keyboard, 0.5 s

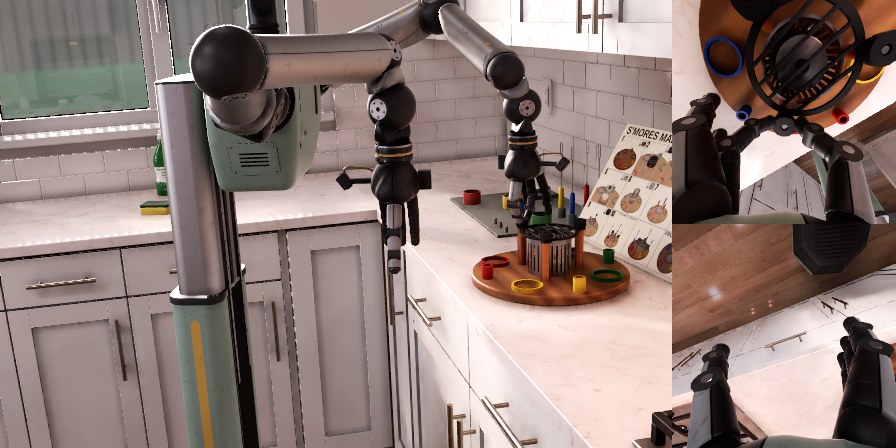R 76 381 1255, 0 100 0, 15 0 99, 126, tips 0 -75 145, 23 74 147, 0 74 147, -23 74 147. L 369 444 1645, 1 100 0, -60 0 -80, 19, tips 0 21 144, 23 -77 145, 0 -16 146, -23 -77 145. Base. Camera 573, -2 26 97, 100 7 0

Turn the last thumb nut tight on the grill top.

L> d1 f1 e2 x3 thumb 0 22 10 middle 0 -31 17
